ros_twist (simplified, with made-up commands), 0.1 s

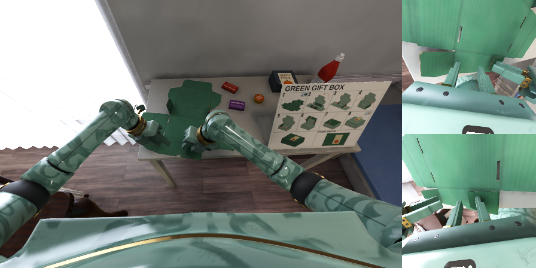R 408 41 28, 7 49 -87, -11 -86 -50, 30. L 423 146 37, -6 -45 -89, -14 -88 46, 40. Base. Camera 149 -2 583, 50 -1 -87, -2 -100 0

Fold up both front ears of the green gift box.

right_twist: {linear: {x: 0.000, y: 0.000, z: 0.000}, angular: {x: 0.04, y: 0.03, z: -0.01}}
right_gripper: {position: 0.030}
left_twist: {linear: {x: 0.058, y: 0.188, z: 0.081}, angular: {x: 0.34, y: -0.04, z: -0.17}}
left_gripper: {position: 0.048}
cmd_vel: {linear: {x: 0.000, y: 0.000}, angular: {z: 0.00}}
